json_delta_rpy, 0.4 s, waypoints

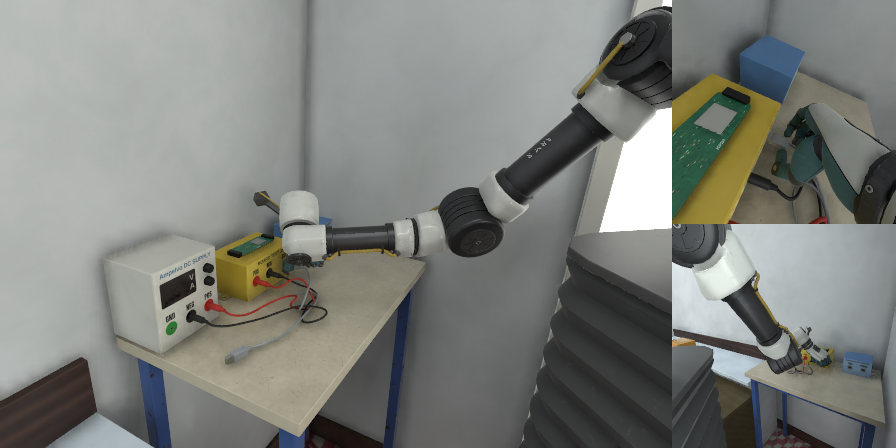R 414 -593 29, 24 -22 -95, -67 -74 0, 11, tips 17 28 106, 18 65 108, 6 44 74, -10 40 66, -21 39 60. Camera 545 250 442, -24 -91 -33, -97 24 4

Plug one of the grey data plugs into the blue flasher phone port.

{"arm": {"position": {"x": 0.7, "y": -1.1, "z": -1.2}, "grip": 0.05, "thumb": {"thumb_x": 0.0, "thumb_y": 5.0, "thumb_z": 0.0}, "index": {"index_x": 0.0, "index_y": -5.0, "index_z": 0.0}, "middle": {"middle_x": 0.0, "middle_y": 0.0, "middle_z": 0.4}, "ring": {"ring_x": 0.0, "ring_y": -0.2, "ring_z": 0.3}, "little": {"little_x": 0.3, "little_y": 0.0, "little_z": 0.1}}}
